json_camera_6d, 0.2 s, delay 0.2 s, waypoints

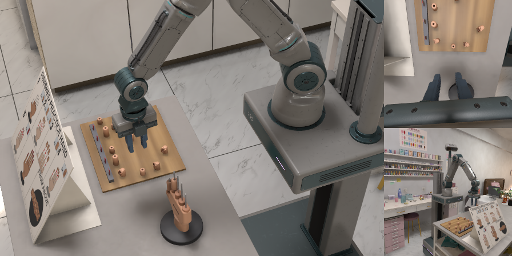R -151 48 1761, 1 71 71, 90 -32 30, 28. Base. Camera 1470, -1 -70 -71
{"arm": {"position": [-0.151, 0.048, 1.761], "rotation": [-0.438, -0.633, 0.639, 0.899, -0.317, 0.302], "gripper": 0.028}, "base": [0.000, 0.000, 0.000]}

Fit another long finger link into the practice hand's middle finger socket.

{"arm": {"position": [-0.200, 0.055, 1.854], "rotation": [-0.430, -0.638, 0.639, 0.903, -0.309, 0.299], "gripper": 0.028}, "base": [0.000, 0.000, 0.000]}
